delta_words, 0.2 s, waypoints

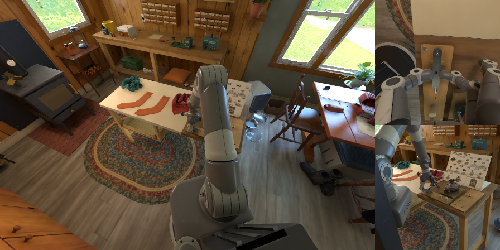R 45 873 645, 0 100 0, 38 0 93, 10, tips 0 -20 158, 30 102 172, 0 14 161, -30 105 172. Base. Camera 895, 0 79 61, 100 0 0

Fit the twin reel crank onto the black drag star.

R right 10 up 17 away 3 close 10t500505497i500492503m500491495r500496502 B500500500
